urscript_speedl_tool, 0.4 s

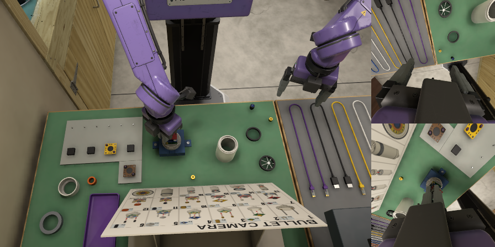R -60 688 323, 0 100 0, -75 0 66, 8. L 314 622 413, 0 100 0, -94 0 33, 94. Base. Camera 796, 0 89 46, 100 0 0

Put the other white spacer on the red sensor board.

speedl(in_tool([0.000, -0.001, 0.013, 0.00, 0.00, 0.00]), a=5) # right
rq_move(237) # right
speedl(in_tool([0.000, 0.000, 0.000, 0.00, 0.00, 0.00]), a=5) # left
rq_move(0) # left
set_base([0.000, 0.000, 0.000])
